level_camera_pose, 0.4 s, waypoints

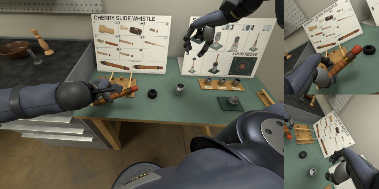R 191 228 384, 4 100 0, -57 2 82, 36, tips 15 22 125, 23 72 125, 6 73 125, -10 40 66, -21 40 59. L -133 397 299, 15 98 13, 10 12 -99, 20, tips 15 -29 124, 24 -64 125, 7 -64 125, -10 -43 56, -22 -42 51. Base. Camera 1335, 0 79 62, 100 0 0
R548557346504600500443502582036t500500500i500500500m500500500r500500500l500500500 L467599325515598513510512401020t500500500i500500500m500500500r500500500l500500500 B500500500

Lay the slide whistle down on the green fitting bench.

Rm501499500l500500499 L467605325488599506500506400005t501490498i499504499m500505498l501501501
